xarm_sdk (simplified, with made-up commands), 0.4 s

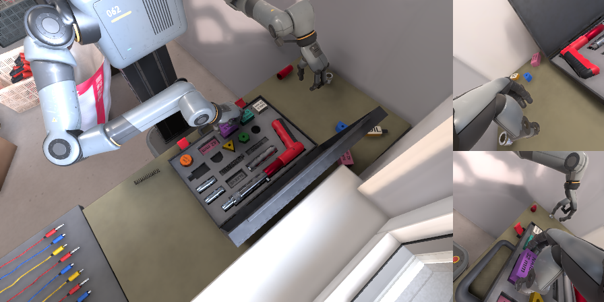R 402 58 54, 0 0 -100, 0 100 0, 59, tips 17 8 123, 27 84 125, 6 84 124, -14 42 56. L 470 381 81, 0 0 -100, -100 -2 0, 41, tips 16 -18 123, 26 -75 125, 6 -76 125, -13 -40 67. Base. Camera 793 -200 758, -39 24 -89, 63 77 -7
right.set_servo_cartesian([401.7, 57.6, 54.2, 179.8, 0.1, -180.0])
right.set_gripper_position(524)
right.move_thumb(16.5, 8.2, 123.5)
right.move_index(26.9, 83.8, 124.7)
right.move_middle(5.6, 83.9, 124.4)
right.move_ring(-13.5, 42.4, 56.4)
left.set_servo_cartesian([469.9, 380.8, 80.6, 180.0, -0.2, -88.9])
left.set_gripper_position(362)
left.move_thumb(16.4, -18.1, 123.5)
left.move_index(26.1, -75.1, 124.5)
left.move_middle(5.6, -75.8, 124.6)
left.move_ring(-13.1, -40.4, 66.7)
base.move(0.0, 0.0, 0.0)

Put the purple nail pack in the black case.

right.set_servo_cartesian([401.9, 57.7, 54.5, 179.8, 0.1, -180.0])
right.set_gripper_position(395)
right.move_thumb(17.7, 23.2, 122.5)
right.move_index(26.0, 75.9, 124.5)
right.move_middle(5.6, 77.6, 123.7)
right.move_ring(-13.4, 42.4, 56.3)
left.set_servo_cartesian([472.8, 466.1, 80.1, 179.8, -0.2, -60.2])
left.set_gripper_position(365)
left.move_thumb(16.5, -17.8, 123.5)
left.move_index(26.3, -74.5, 124.5)
left.move_middle(5.6, -76.0, 124.6)
left.move_ring(-13.1, -40.4, 66.8)
